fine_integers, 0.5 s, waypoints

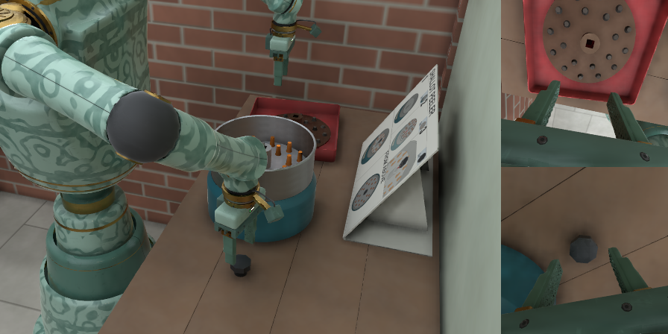R 421 -138 70, 0 -1 -100, -27 -96 1, 62. L 367 449 175, -1 -1 -100, 1 -100 1, 63. Base. Camera 640 -905 803, -21 80 -56, 96 26 2
42117,-13754,6964,31061,-4269,-9,6173,36730,44933,17494,31359,106,-86,6263,0,0,0

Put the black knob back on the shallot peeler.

42169,-13613,1928,31083,-4304,65,6173,36715,44948,17488,31355,106,-87,6263,5,4,1
